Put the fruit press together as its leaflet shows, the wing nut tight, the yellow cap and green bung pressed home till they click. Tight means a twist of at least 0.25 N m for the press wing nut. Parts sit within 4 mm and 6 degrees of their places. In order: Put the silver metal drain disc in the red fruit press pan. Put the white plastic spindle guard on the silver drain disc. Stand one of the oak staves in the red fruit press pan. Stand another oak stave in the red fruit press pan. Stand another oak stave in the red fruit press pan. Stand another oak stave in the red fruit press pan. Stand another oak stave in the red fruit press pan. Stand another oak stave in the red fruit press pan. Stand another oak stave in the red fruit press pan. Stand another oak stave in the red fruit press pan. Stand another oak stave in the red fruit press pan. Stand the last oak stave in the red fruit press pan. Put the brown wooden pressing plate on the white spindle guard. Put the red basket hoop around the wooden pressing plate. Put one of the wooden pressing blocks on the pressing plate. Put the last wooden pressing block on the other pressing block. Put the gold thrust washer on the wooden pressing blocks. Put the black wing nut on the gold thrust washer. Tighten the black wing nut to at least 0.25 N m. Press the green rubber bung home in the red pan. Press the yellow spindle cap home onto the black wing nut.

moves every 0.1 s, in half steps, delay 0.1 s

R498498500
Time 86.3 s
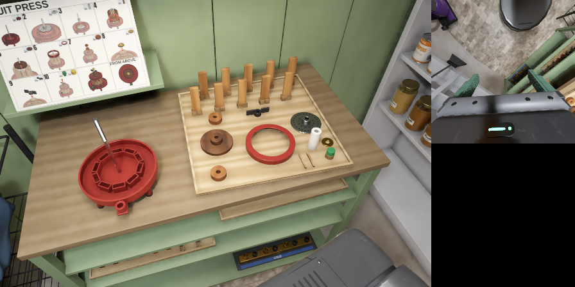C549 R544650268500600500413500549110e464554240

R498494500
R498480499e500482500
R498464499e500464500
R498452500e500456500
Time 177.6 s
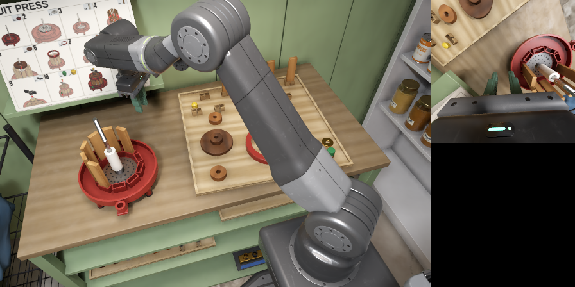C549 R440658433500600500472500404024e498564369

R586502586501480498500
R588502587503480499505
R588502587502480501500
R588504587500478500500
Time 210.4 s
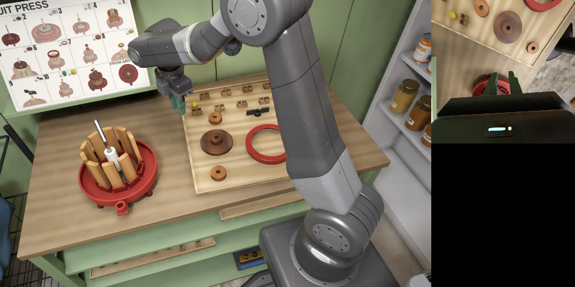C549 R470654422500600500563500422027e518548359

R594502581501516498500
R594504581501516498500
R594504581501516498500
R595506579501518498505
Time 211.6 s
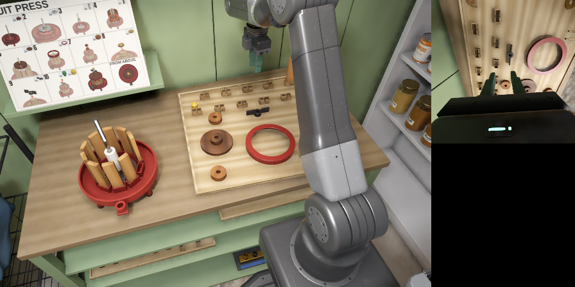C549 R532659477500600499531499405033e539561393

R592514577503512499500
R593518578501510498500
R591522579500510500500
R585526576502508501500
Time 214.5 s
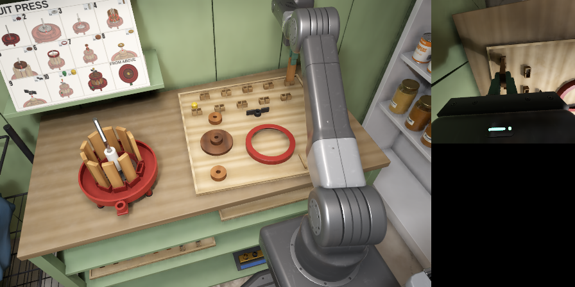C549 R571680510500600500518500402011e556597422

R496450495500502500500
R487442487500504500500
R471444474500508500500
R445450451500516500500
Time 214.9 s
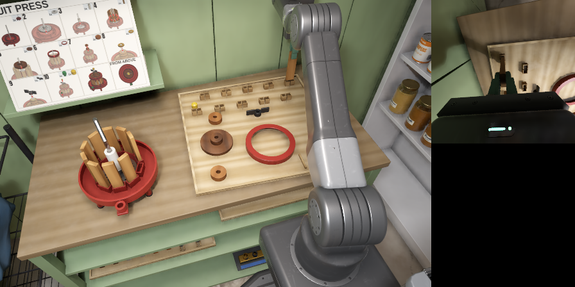C549 R570671510500600500516500401011e556592420

R420456432500524500500
R408464420500530500500
R403472417500532500500
R403476417500536500500
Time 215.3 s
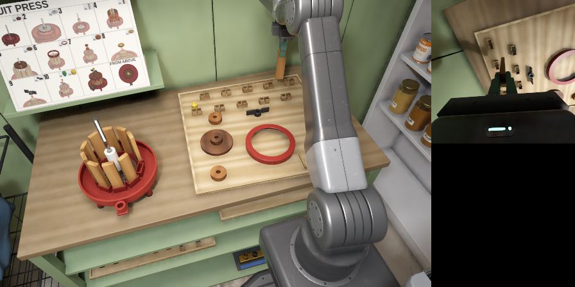C549 R554662496500600500499500400011e548575408

R403478417500540500500
R404480415499542502500
R402482414497542501500
R401484416497544501500
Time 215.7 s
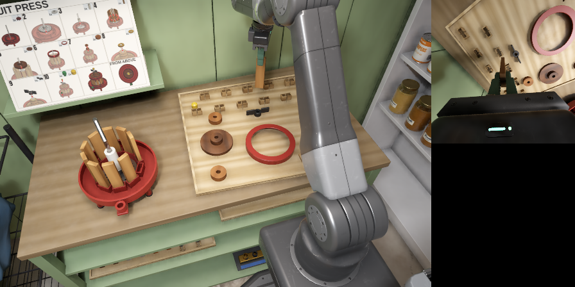C549 R533657479500600501470501405011e539561393

R401486416500546500500
R404488415500548500500
R404488415499548502500
R403488417499548502500
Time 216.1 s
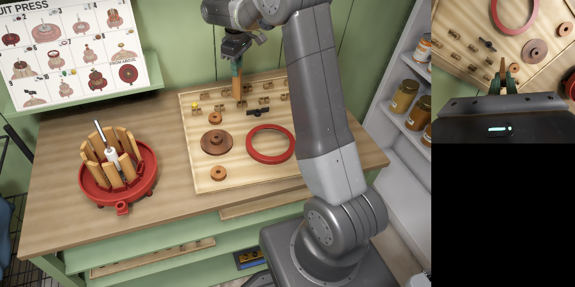C549 R510655460501600500439501421011e531554380

R403488417499548502500
R404490415499548502500
R404490415500546500500
R403492417500544500500
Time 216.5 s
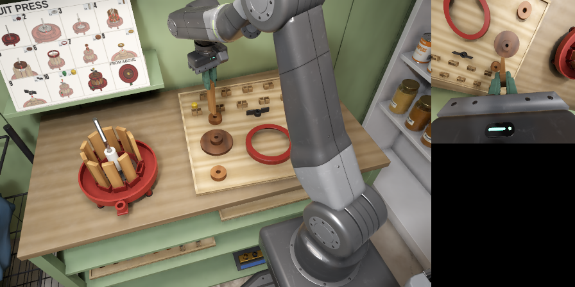C549 R489653442500600500415500448011e524550369

R403492417499542502500
R404494415499540502500
R404496415499538502500
R404500415499536502500
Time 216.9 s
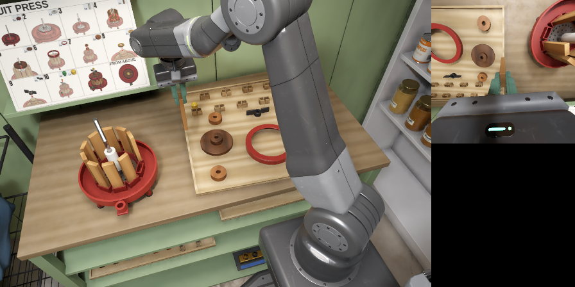C549 R467651424501600500402501478011e517549359

R405502416499532502500
R404506418500528500500
R411514422500522500500
R430526438
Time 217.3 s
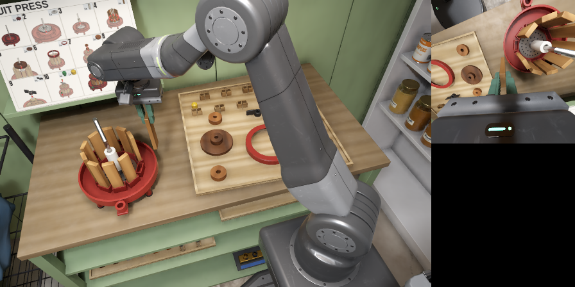C549 R445652406501600500400501502011e507551352

R453534458
R479536481
R497532494
R503516499
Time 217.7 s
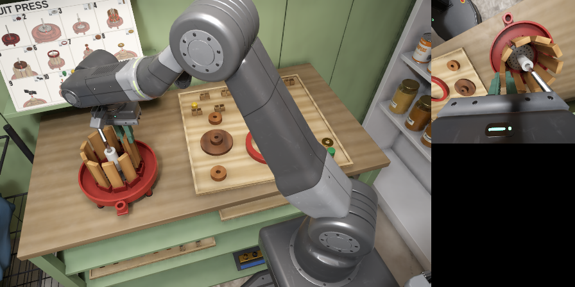C549 R433659396501600500400501507011e499555350

hold
R503498499
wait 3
R504498500
hold
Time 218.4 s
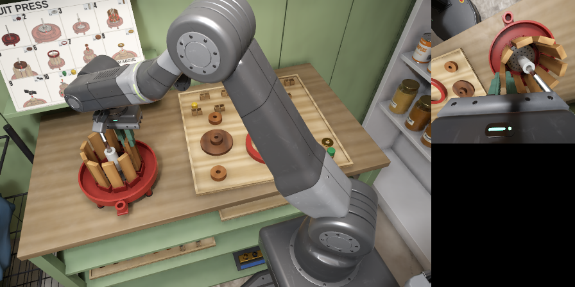C549 R433662396501600500400501507011e498556350

R504498500
hold
hold
hold
R503500499500502500500
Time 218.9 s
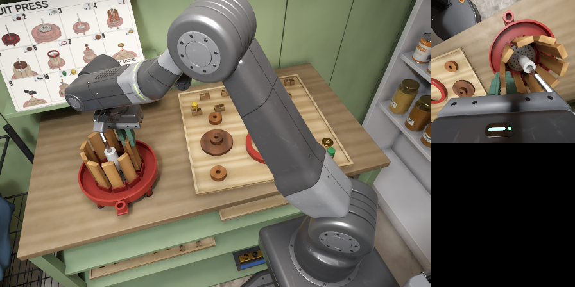C549 R433662396501600500400501507011e498556350

R503502499
R503506499
R503508499
R503510499
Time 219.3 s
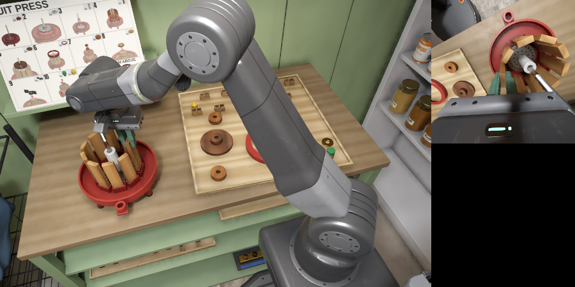C549 R433663396501600500400501508011e498556350

R503510499
R503510499
R504508498
R502508497
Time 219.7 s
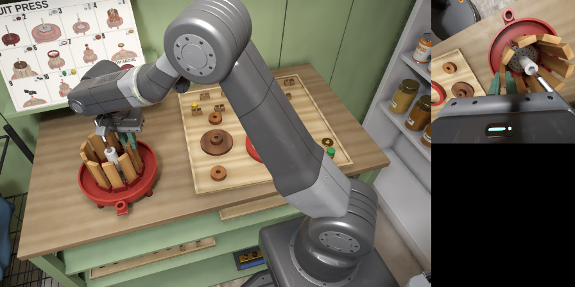C549 R433666396501600500400501508011e497557351

R501508498
R503510499
R503510499
R503510499
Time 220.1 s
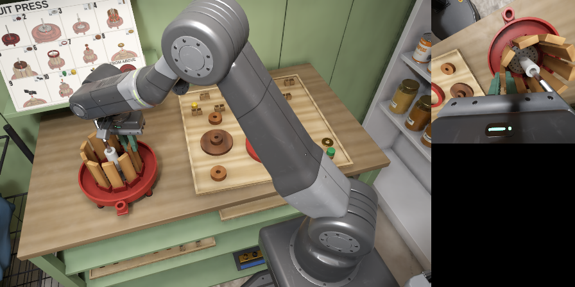C549 R433668396501600500400501508011e496558351

R503508499
hold
hold
R503500499502502501514
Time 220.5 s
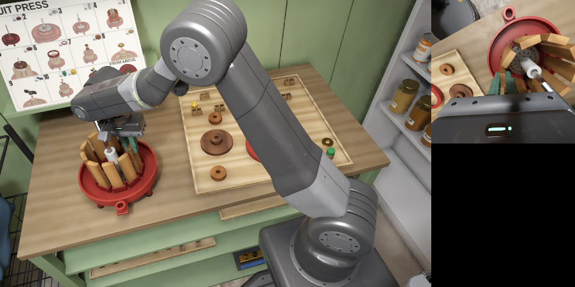C549 R433669396501600500400501508011e495558351

R501500498502502501513
R501500498500500500500
hold
hold
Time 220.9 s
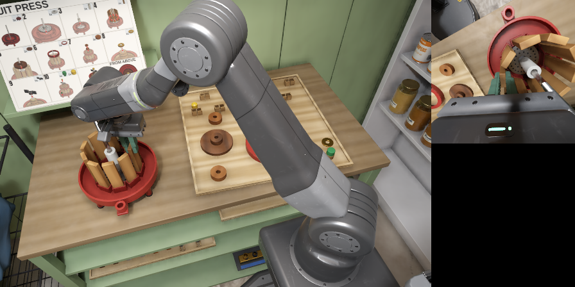C549 R433669396501600500400501508017e495558351

hold
R503494499
R503476499
R504458500
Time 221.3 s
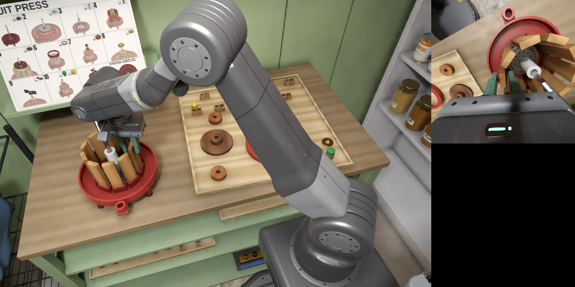C549 R433669396501600500400501508024e495558351

R508456502502496501500
R515462506502492501500
R537480520507480500500
R560498536513464501505
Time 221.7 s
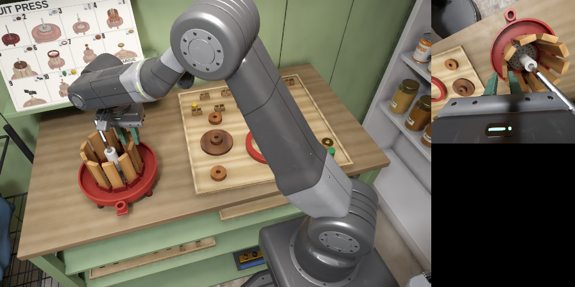C549 R436660398500600502400500503024e499555350

R574512548519450504500
R581518552523438504516
R576522549525432508500
R569522545523432511518
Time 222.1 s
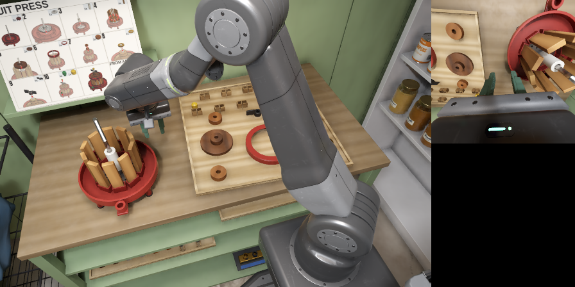C549 R452664408494599515407500463040e508550351

R563522542521432515500
R559520537519434516508
R552518530514442515500
R545516526512450514500
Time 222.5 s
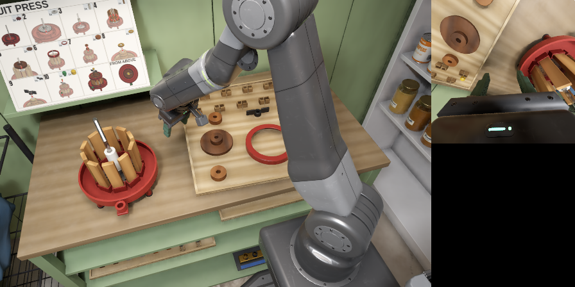C549 R465669417473594521437499423060e518546354

R541516524511454513500
R541518522508456514500
R539518521505456515500
R542518520504454516505
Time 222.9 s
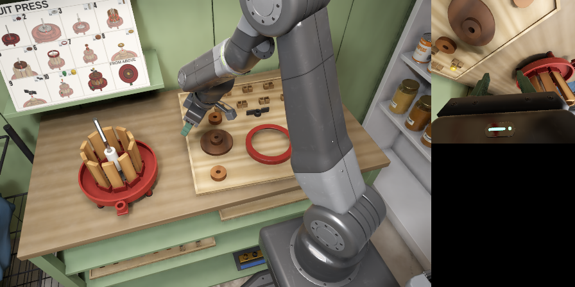C549 R474673422456589515466500406060e524546361

R550528522503448518500
R557534529502442520500
R560546528499446521497
R559558526499454518500
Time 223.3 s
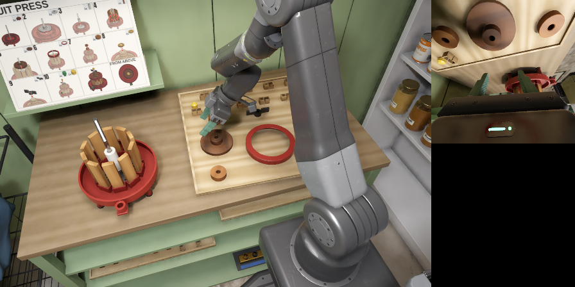C549 R485680428442581497505500400065e530552377

R543558518500468512500
R521546508500486504500
R505528499
hold
